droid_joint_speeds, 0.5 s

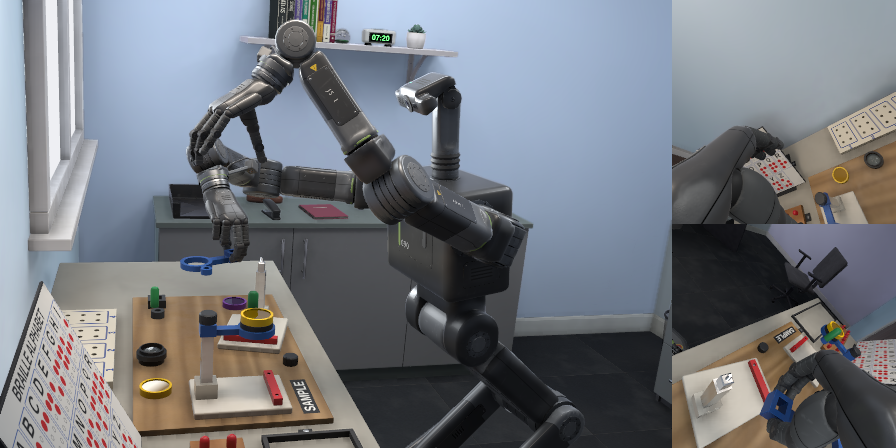R joints 96 30 -71 80 115 -84 -48, 506 -67 189, 0 0 -100, -18 98 0, 23, tips 15 27 124, 24 65 126, 6 66 125, -10 42 56, -22 42 51. L joints 118 18 -50 57 57 -109 27, 595 178 443, 0 0 -100, -100 0 0, 96, tips 15 12 123, 21 -106 124, 4 -106 125, -13 -107 122, -28 -104 102. Torso joints 225. Base. Camera 973 1408 669, -42 -87 -25, -91 41 7

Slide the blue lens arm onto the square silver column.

[0.10, -0.09, -0.04, -0.09, 0.29, -0.36, -0.55, 0.91, 0.000, 0.000, 0.000, 0.000, 0.000, 0.000, 0.000, 0.000, 0.000, 0.000, 0.000, 0.000, 0.000, 0.000, 0.000, 0.01, 0.00, 0.00, -0.01, 0.00, 0.00, 0.00, 0.00, 0.000, 0.000, 0.000, 0.000, 0.000, 0.000, 0.000, 0.000, 0.000, 0.000, 0.000, 0.000, 0.000, 0.000, 0.000, -0.002, 0.000, 0.000, 0.000]
